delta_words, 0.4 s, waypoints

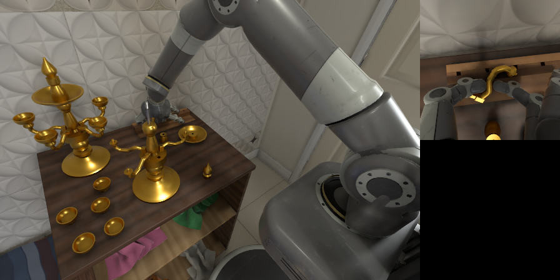R -207 541 757, -22 88 41, 88 0 47, 12, tips 0 -19 158, 30 121 160, 0 16 160, -30 124 157. Base. Camera 571, 5 63 77, 100 -8 0

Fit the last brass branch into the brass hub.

R right 0 close 8t500502499i500503497m500495500r500500500 B500500500
